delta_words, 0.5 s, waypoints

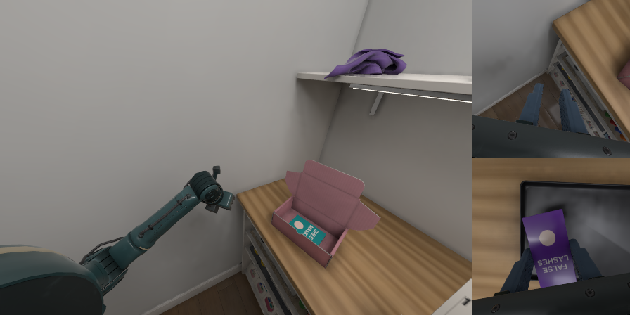R 676 523 70, 16 98 13, 62 0 -78, 51. L -50 461 422, 17 87 47, 94 0 -35, 25. Base. Head 19 31. Camera 591, 0 51 86, 100 0 0

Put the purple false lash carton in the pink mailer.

R left 117 up 130 away 86 ccw 1 close 5 L left 1 B500500500
